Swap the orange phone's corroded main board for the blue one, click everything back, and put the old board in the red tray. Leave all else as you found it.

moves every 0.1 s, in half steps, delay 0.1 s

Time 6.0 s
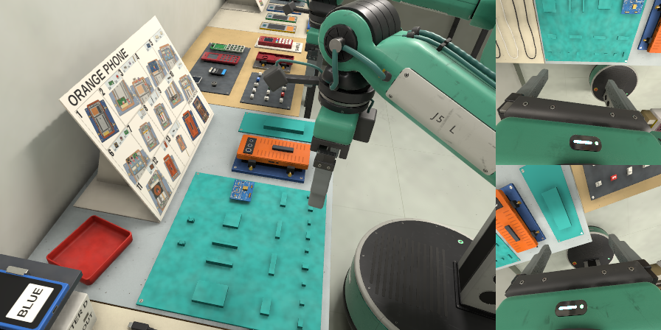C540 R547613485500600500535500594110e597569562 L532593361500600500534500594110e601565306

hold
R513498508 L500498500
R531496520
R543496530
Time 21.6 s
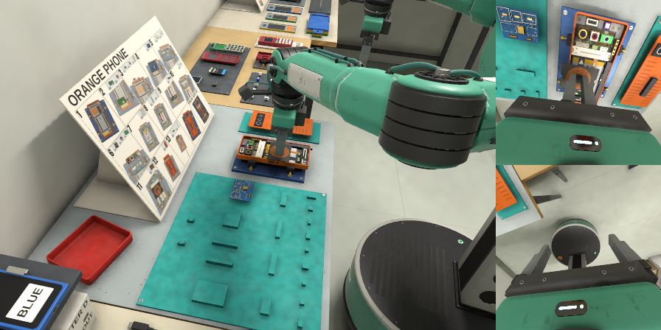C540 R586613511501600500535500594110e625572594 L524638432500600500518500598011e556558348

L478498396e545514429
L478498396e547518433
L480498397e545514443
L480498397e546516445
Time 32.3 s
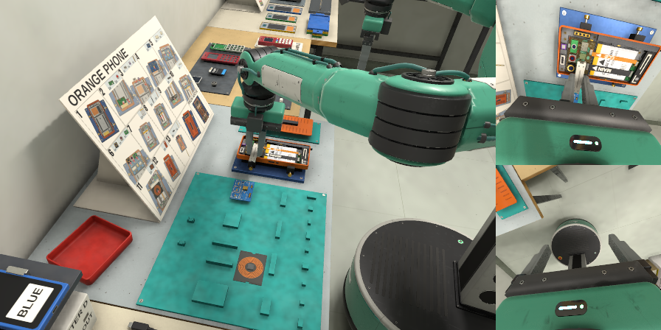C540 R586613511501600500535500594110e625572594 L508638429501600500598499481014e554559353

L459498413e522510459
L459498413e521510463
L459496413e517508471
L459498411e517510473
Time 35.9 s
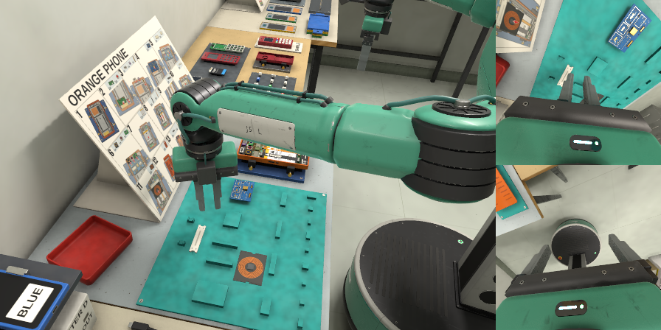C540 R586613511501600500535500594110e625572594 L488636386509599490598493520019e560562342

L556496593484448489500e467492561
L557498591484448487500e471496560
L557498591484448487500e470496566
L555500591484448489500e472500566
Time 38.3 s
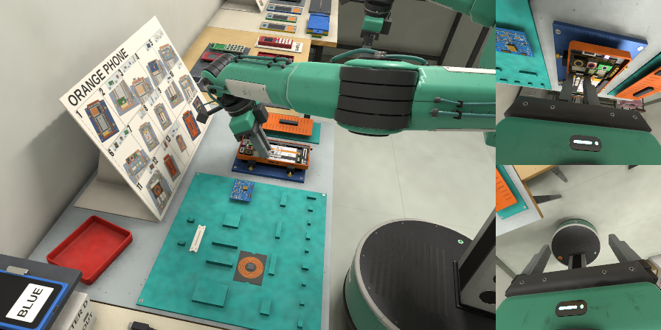C540 R586613511501600500535500594110e625572594 L517641435549586491518500598019e546563372

hold
hold
hold
hold
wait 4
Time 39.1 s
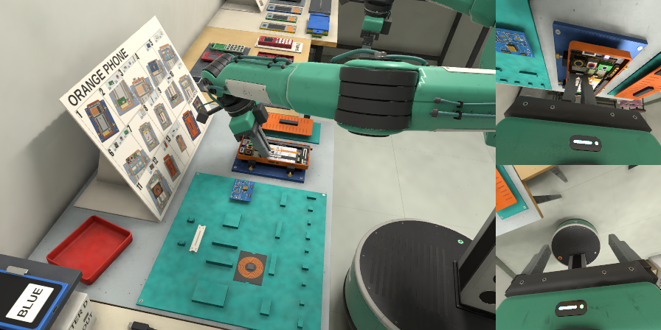C540 R586613511501600500535500594110e625572594 L517641435549586491518500598011e546563372

L502494500
L502490500
L502486500e498490510
L502484498e499490508
L502484498
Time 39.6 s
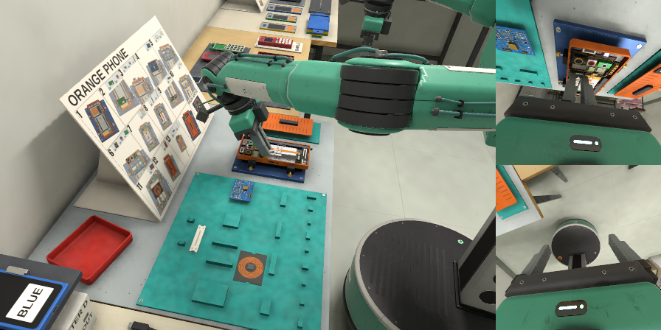C540 R586613511501600500535500594110e625572594 L517640435550586491518499598011e546561372

L502486500
L502490500
hold
hold
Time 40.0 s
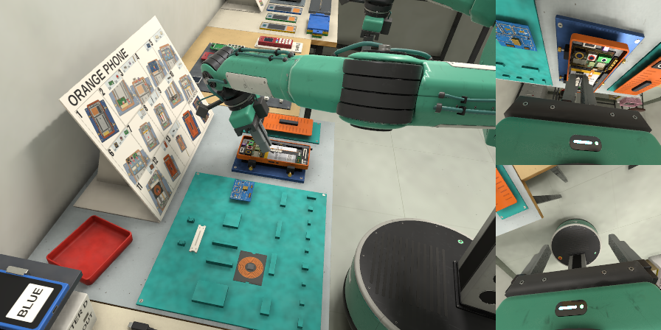C540 R586613511501600500535500594110e625572594 L517637435549586491518500598011e547560372

hold
L502498478
L498496453
L495496428500500502500
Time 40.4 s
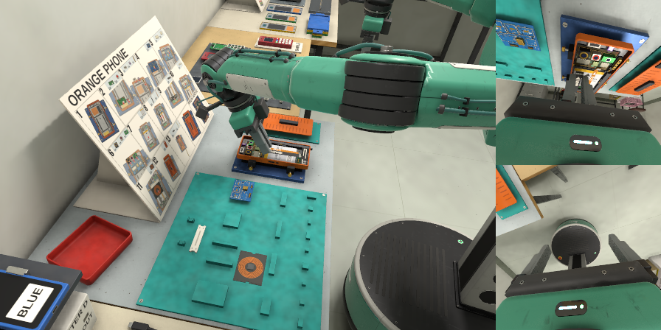C540 R586613512501600500535500594110e625572594 L517637432549586491518500598011e547560370

L494496411e517498448
L493498401e522494445
L493498401498502500500
L493500401
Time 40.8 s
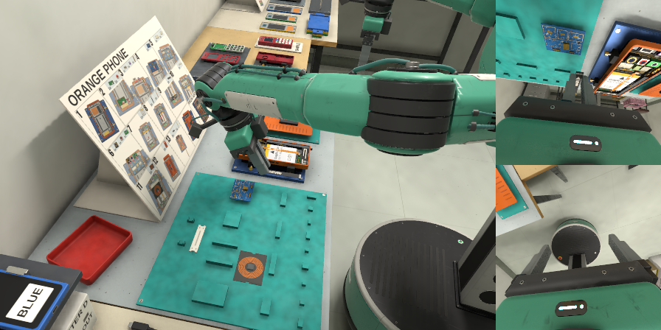C540 R586613511501600500535500594110e625572594 L515637412549587491518500598011e552559357

L494508408
L497528437500500502500
L500546467e501516494
L502540490
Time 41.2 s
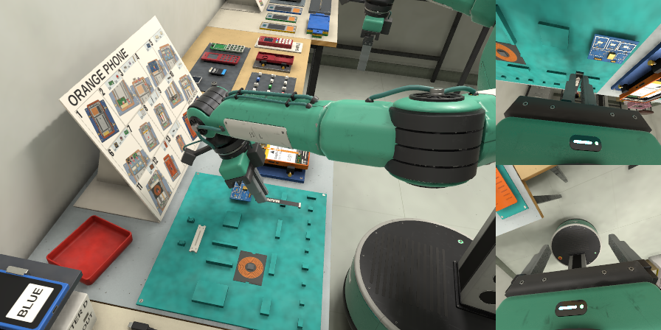C540 R586613511501600500535500594110e625572594 L514643395548587491519500598011e556562347

L502526500
L502516500
L502510500
hold
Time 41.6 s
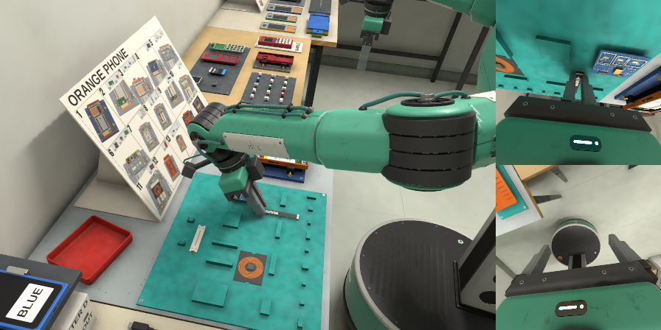C540 R586613511501600500535500594110e625572594 L513647395548587490519500598011e556564347

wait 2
L502500500
L502498500500500500510
L502498500500500500507
hold
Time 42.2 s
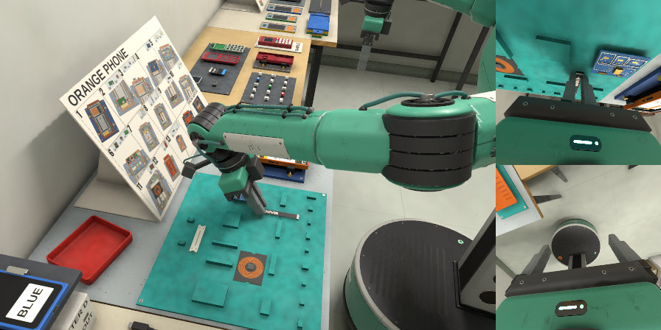C540 R586613511501600500535500594110e625572594 L513647395548587490519500598017e556564347

hold
hold
hold
L502488500
L502476502
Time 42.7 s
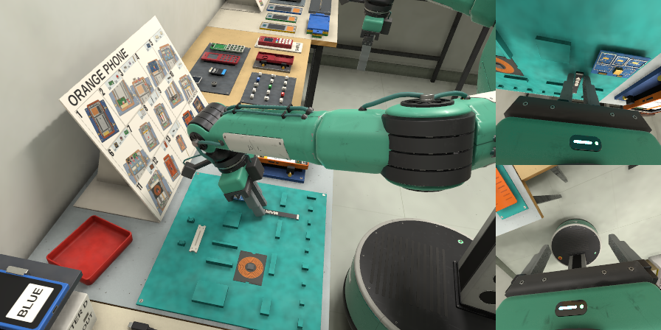C540 R586613511501600500535500594110e625572594 L513647395548587490519500598018e556564347

L503458505
L504446511
L507454540e490482523
L511470573e478484545
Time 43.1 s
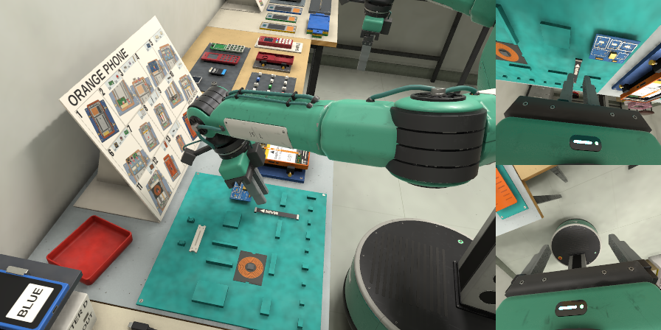C540 R586613511501600500535500594110e625572594 L514638397548587491519500598018e557561346

L512486594e471492560
L513494600500500500496e470496566
L514498602e469504570
L515498600e471506572
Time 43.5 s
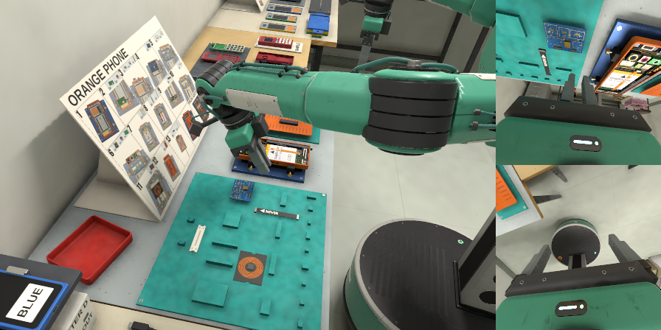C540 R586613511501600500535500594110e625572594 L516636420548587490519501598014e550559360

L513498598500500498500e474504577
L510498589e479506571
L510504567e484510554
L507510542e489510539
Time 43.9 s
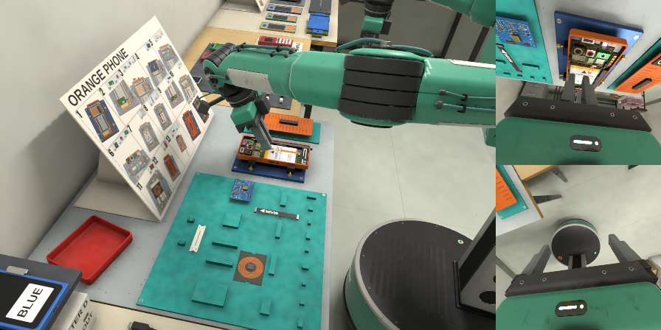C540 R586613512501600500535500594110e625572594 L518636439549586490519501598014e546559374

L503508519
L503502505
hold
hold
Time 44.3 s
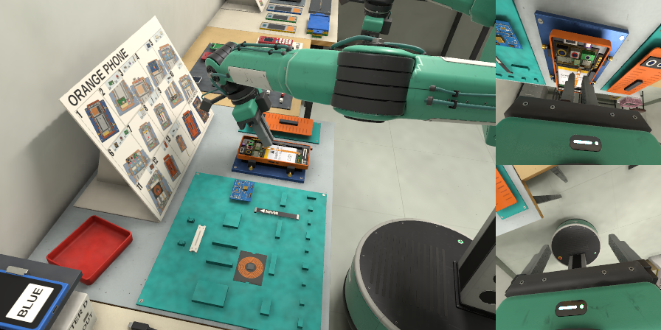C540 R586613511501600500535500594110e625572594 L518637441549587490519500598014e546560377

hold
hold
L500510498
L500520498500498500500
L502518500
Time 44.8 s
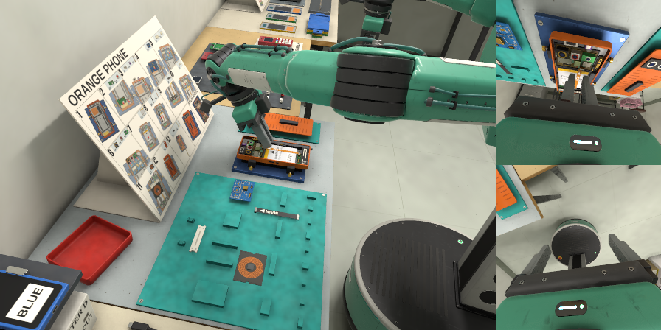C540 R586613511501600500535500594110e625572594 L518639441549587490519500598014e545560376

L502508500
hold
L502500500500500500486
hold
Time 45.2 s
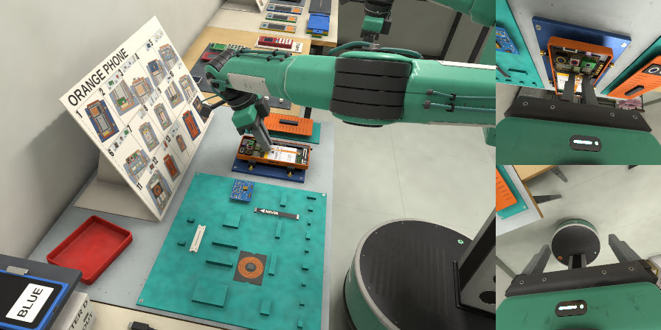C540 R586613511501600500535500594110e625572594 L518641441549586491518500598006e545562377

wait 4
L502498500
L502494500
L502490500
L502486498
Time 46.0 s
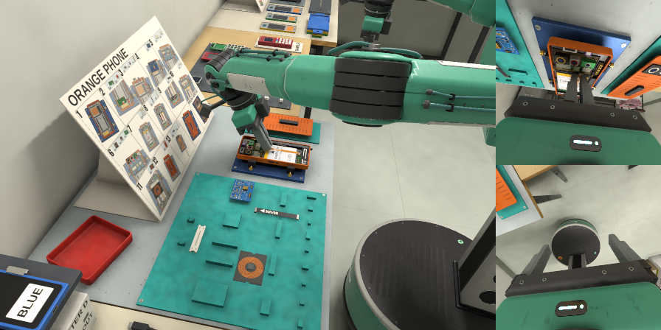C540 R586613511501600500535500594110e625572594 L518641441549586490518500598006e545562377

L502484498
L502484500
L502486500
L502490500
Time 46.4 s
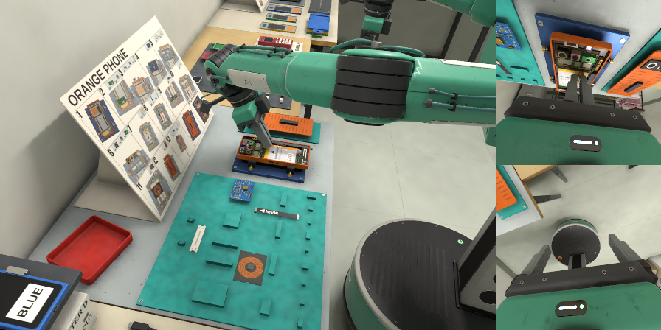C540 R586613511501600500535500594110e625572594 L518638441549586491518500598006e546561376

hold
hold
hold
L500496476
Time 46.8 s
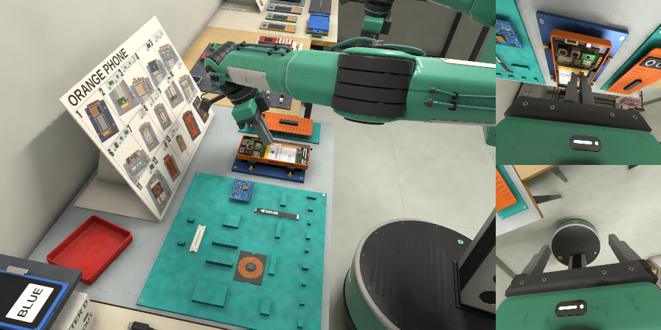C540 R586613511501600500535500594110e625572594 L518637441549586491518500598006e546560376

L495496450
L489496423e512496455
L485498404e518494444
L484498398e521500441
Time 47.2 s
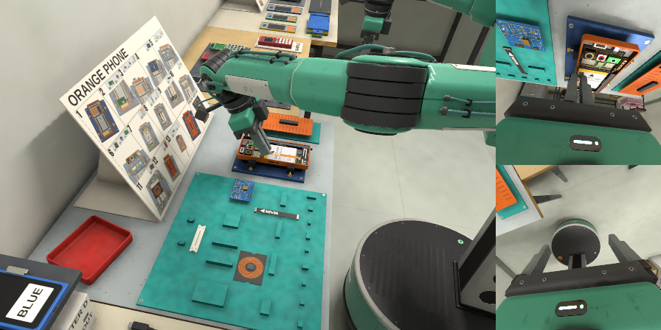C540 R586613511501600500535500594110e625572594 L516637426549587491518500598006e549559365

L484498396500502502500e520504443
L484498396e522504445
L484496396e521504451
L484498396e523508453
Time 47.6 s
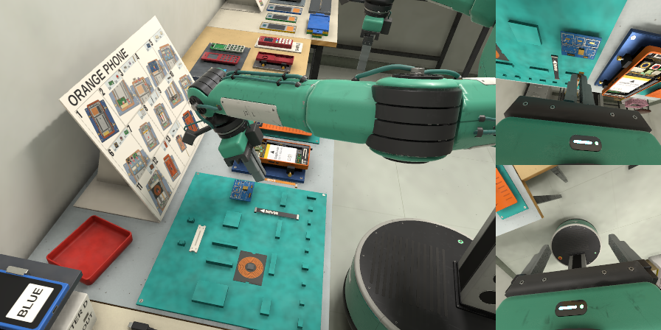C540 R586613511501600500535500594110e625572594 L512637403549587491519500598006e554560352

L486498398e522510457
L486500398e521506463
L485506404e515510472
L490528433e506516487
